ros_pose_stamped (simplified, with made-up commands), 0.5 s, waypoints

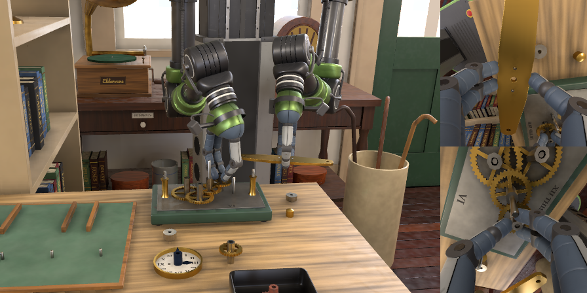R 411 -235 74, -7 -1 -100, -94 -34 7, 1, tips 0 -9 145, 12 8 147, -12 9 147. L 398 -79 88, -2 2 -100, 88 -47 -3, 32, tips 0 25 145, 12 -24 146, -12 -24 146. Base. Camera 1266 -559 441, -89 33 -32, 34 94 2
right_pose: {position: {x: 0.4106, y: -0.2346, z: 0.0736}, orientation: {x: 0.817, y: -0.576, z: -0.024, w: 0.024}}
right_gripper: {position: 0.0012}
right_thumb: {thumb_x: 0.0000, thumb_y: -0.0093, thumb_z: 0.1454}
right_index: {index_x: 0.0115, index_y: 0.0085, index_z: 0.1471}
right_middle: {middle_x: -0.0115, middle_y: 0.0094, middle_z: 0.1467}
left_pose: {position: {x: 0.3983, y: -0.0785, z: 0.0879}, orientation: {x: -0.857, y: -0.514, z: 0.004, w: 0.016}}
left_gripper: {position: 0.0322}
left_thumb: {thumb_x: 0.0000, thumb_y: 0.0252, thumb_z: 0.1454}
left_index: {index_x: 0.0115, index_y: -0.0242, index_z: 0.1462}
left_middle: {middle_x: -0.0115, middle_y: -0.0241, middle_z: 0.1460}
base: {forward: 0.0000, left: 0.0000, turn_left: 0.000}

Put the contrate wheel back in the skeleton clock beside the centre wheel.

right_pose: {position: {x: 0.4103, y: -0.2345, z: 0.0727}, orientation: {x: 0.817, y: -0.576, z: -0.024, w: 0.024}}
right_gripper: {position: 0.0101}
right_thumb: {thumb_x: 0.0000, thumb_y: -0.0155, thumb_z: 0.1454}
right_index: {index_x: 0.0115, index_y: 0.0137, index_z: 0.1471}
right_middle: {middle_x: -0.0115, middle_y: 0.0145, middle_z: 0.1467}
left_pose: {position: {x: 0.3983, y: -0.0786, z: 0.0890}, orientation: {x: -0.857, y: -0.514, z: 0.004, w: 0.015}}
left_gripper: {position: 0.0174}
left_thumb: {thumb_x: 0.0000, thumb_y: 0.0064, thumb_z: 0.1385}
left_index: {index_x: 0.0115, index_y: -0.0085, index_z: 0.1414}
left_middle: {middle_x: -0.0115, middle_y: -0.0086, middle_z: 0.1408}
base: {forward: 0.0001, left: 0.0000, turn_left: 0.000}
